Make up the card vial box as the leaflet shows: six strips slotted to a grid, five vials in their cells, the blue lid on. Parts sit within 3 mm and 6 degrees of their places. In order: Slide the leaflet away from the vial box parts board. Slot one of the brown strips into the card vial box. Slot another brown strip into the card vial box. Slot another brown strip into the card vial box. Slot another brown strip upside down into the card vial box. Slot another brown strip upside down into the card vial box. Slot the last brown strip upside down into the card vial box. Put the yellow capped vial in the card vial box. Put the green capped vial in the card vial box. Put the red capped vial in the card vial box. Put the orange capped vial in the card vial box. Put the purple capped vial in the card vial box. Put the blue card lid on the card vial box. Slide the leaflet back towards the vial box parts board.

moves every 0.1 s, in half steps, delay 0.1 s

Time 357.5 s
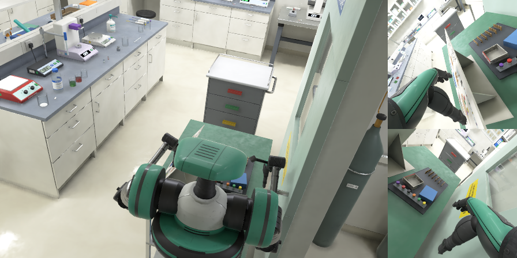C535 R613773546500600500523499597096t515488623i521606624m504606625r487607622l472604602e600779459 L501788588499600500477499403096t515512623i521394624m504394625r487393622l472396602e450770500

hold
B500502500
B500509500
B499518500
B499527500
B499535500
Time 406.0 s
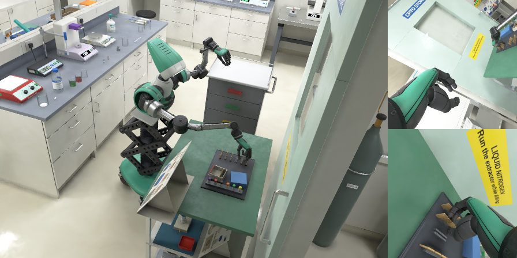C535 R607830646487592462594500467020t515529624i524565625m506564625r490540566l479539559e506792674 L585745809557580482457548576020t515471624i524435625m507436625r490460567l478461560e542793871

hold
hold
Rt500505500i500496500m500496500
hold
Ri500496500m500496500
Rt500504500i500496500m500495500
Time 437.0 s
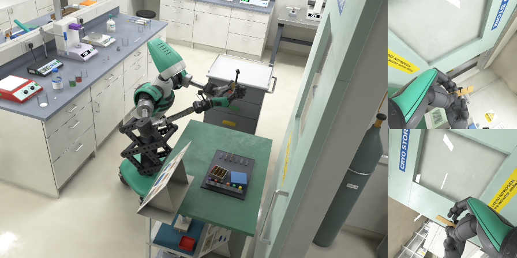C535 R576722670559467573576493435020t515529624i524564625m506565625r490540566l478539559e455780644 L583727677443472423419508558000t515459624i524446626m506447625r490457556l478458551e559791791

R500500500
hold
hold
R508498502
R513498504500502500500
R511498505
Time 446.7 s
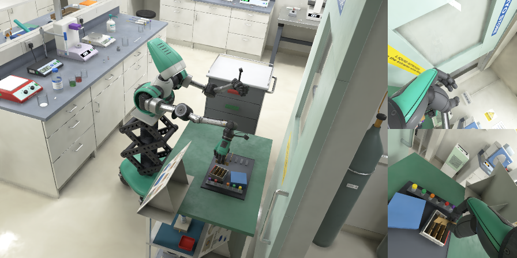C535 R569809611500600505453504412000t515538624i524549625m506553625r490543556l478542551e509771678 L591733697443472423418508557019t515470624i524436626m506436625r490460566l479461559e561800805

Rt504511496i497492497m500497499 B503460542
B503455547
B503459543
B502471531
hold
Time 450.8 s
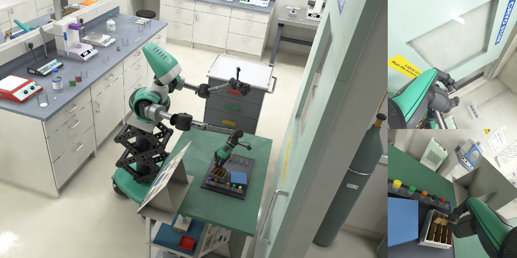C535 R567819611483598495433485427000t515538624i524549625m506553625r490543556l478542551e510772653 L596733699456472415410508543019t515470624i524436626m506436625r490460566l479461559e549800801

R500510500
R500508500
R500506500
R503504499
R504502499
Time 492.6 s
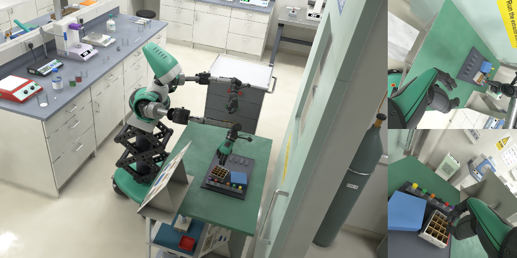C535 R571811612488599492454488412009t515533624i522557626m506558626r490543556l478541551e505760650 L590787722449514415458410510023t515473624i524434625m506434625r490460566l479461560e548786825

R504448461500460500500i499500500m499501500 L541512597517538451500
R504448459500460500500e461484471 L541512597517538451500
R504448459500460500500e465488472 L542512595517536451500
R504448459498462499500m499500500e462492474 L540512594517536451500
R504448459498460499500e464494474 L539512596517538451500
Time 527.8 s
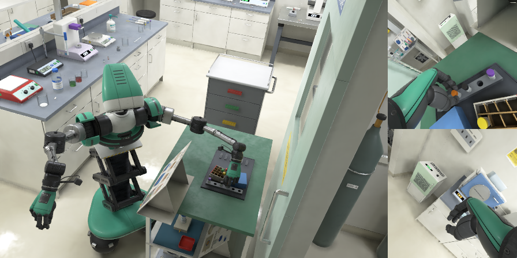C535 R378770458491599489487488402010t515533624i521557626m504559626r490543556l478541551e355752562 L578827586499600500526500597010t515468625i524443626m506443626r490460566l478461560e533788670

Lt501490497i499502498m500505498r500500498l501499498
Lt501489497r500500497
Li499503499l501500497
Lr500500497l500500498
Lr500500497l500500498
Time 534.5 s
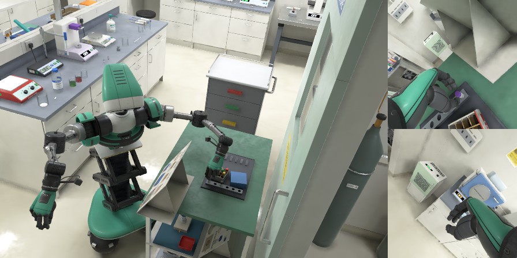C535 R378770458491599489487488402010t515533624i521557626m504559626r490543556l478541551e355752562 L553822594499600501550500587024t515472625i524434626m507434626r490460566l479461560e536788688

L500510500500502500500
L500520500
L501526498
L500522500
L498514499
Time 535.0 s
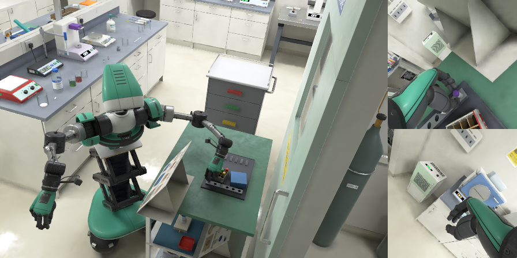C535 R378770458491599489487488402010t515533624i521557626m504559626r490543556l478541551e355752562 L553826594499600501550500586024t515472625i524434626m507434626r490460566l479461560e535790688

hold
hold
hold
Lt500494500i500506500m500506500
hold
Lt500494499i500506499m500507499
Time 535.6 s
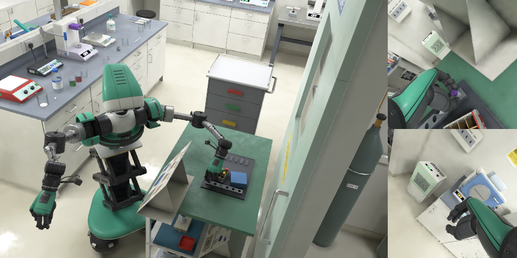C535 R378770458491599489487488402010t515533624i521557626m504559626r490543556l478541551e355752562 L553827594500600501550500586015t515468625i524438626m507438626r490460566l479461560e535790688

Lt500494499i500507499m500507499
Lt500495500m500506500
Lt500499500i499500500m499501500
Lt501494498i499500499m499502498r500500499l500500499
Lt501489496i499502499m499503497r500500497l500500497
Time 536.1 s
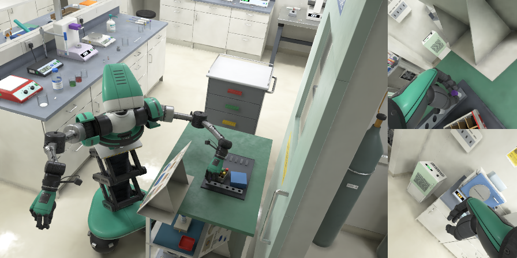C535 R378770458491599489487488402010t515533624i521557626m504559626r490543556l478541551e355752562 L553827594500600501550500586011t515467625i524442625m506442626r490460566l479461560e535790688

Lt501488495i499505498m500505497l501500497
Lt501490496r500500497
Lt500490497i499507498m500506498r500500497l501499497
hold
Li499506498r500500497l500500498
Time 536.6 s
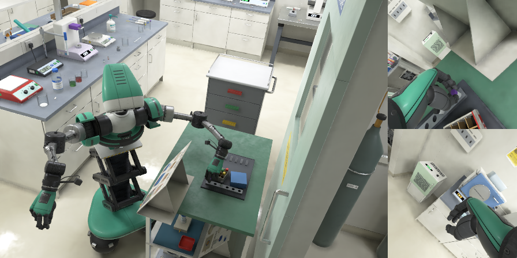C535 R378770458491599489487488402010t515533624i521557626m504559626r490543556l478541551e355752562 L553827594500600501550500586008t515465624i524442625m506442625r490460562l479461555e535790688

Lr500500497l500500498
hold
L499488502i499504499r500499497l500499498
L501468503499500502500
L501444503497500501500
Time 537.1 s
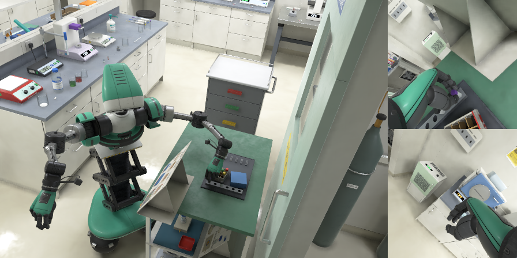C535 R378770458491599489487488402010t515533624i521557626m504559626r490543556l478541551e355752562 L553825594499600500550500586008t515465624i524442625m506442625r490459557l479460552e536789688

L503426503497500501500i499505498r499499499l500499499
L517428520
L539448550e500480521
L549482563r500499499e499484535
L545510558
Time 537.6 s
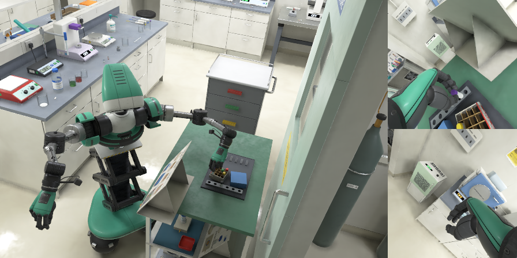C535 R378770458491599489487488402010t515533624i521557626m504559626r490543556l478541551e355752562 L560810602499600499550502587008t515465624i524442625m506442625r490458556l478459551e536784691

L530530539
L512536516
L501530503500500500500
hold
hold
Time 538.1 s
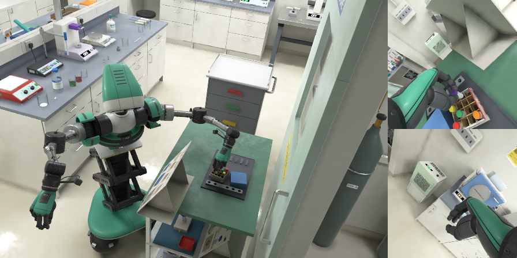C535 R378770458491599489487488402010t515533624i521557626m504559626r490543556l478541551e355752562 L563818607498600499550502587008t515465624i524442625m506442625r490458556l478459551e535786695

hold
L497502501497500497500
L497504501495500496500
L497508501
L500510500498500499500
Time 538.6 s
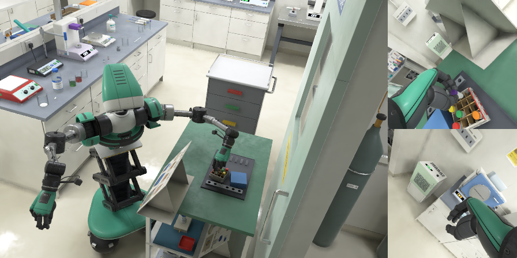C535 R378770458491599489487488402010t515533624i521557626m504559626r490543556l478541551e355752562 L563818607500600497550503586008t515465624i524442625m506442625r490458556l478459551e535786697

L500516500
L499522502
L499524502
L500522500
L498520499
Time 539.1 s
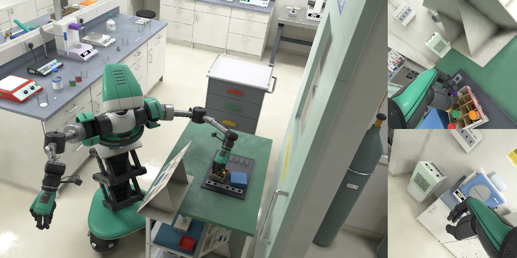C535 R378770458491599489487488402010t515533624i521557626m504559626r490543556l478541551e355752562 L563824607500600497550503586008t515465624i524442625m506442625r490458556l478459551e535788698

L498516499
L500508500
hold
hold
Lt500492498i499504499m500505498
Lt500497499i500501499m500502499
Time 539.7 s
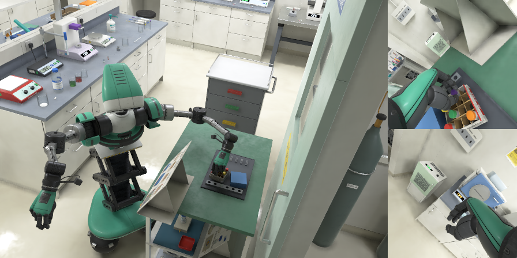C535 R378770458491599489487488402010t515533624i521557626m504559626r490543556l478541551e355752562 L563826607500600497550503586008t515465624i524442625m506442625r490458556l478459551e535788698

Lt500501500i500499500m500499500
Lt500501500m500498500
Lt500502500i500498500m500498500
Lt500502500i500497500m500498500
Lt500505500i500494500m500493500r500501501l500501501
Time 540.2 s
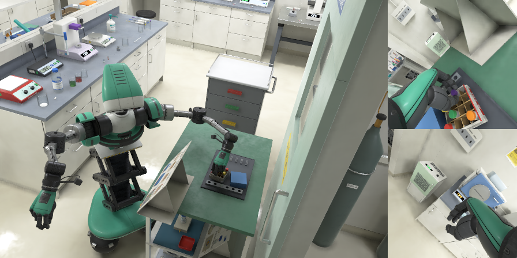C535 R378770458491599489487488402010t515533624i521557626m504559626r490543556l478541551e355752562 L563826607500600497550503586013t515467624i524440625m507440626r490458556l478459551e535788698

Lt500510500i500489500m500489500r500503503l501502503
Lt500515500i500485500m500485500r500501506l500502505
Lt500518500i500483501m500483500r500501505
Lt500518500i500482501m500483500l500500502
Lt500518500i500482500m500483500r500500502l501500502
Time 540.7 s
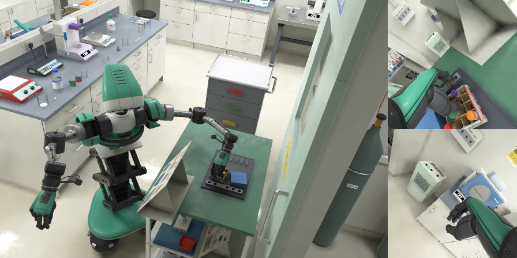C535 R378770458491599489487488402010t515533624i521557626m504559626r490543556l478541551e355752562 L563826607500600497550503586050t515485625i524420626m507420626r490460562l478461556e535788698

Lt500518500i500482500m500483500r500500502
Lt501517499i499487500m500482500r500500502
Lt501512498i499493499m500487499r500500502l500500502
Li500495498r500500502
Lt500503499l500500502
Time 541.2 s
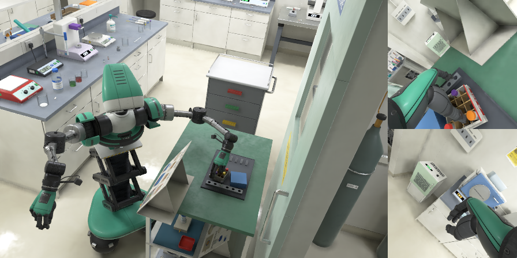C535 R378770458491599489487488402010t515533624i521557626m504559626r490543556l478541551e355752562 L563826607500600497550503586096t515510623i523400626m507395625r490460565l479461558e535788698

hold
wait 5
L500492500
L499482502
L499474502
L502472501
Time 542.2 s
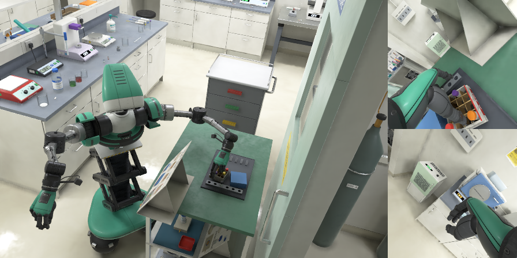C535 R378770458491599489487488402010t515533624i521557626m504559626r490543556l478541551e355752562 L563824607500600497550503586096t515513623i524399626m507394625r490460566l479461560e535788698

L507470498500498500500
L516470497500494500500
L531480495502488501500
L542492494502484501500
L549498490502482501500
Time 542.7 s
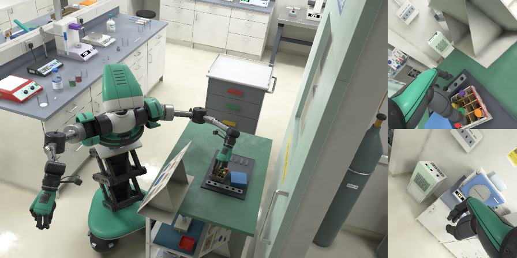C535 R378770458491599489487488402010t515533624i521557626m504559626r490543556l478541551e355752562 L567818607500600497546503589096t515513623i524399626m507394625r490460566l479461560e535787695

L553502491502480501500
L554502489502480501500
L554502489503480499500
L551502491503482499500
L551500491501482498500
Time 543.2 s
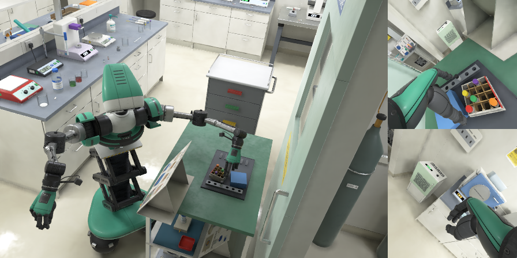C535 R378770458491599489487488402010t515533624i521557626m504559626r490543556l478541551e355752562 L582818604499600499529501596096t515513623i524399626m507394625r490460566l479461560e536786684

L547502491501482498500
L542504492503484499500
L538508493503486499500
L533510494501488498500
L525514495501490498500
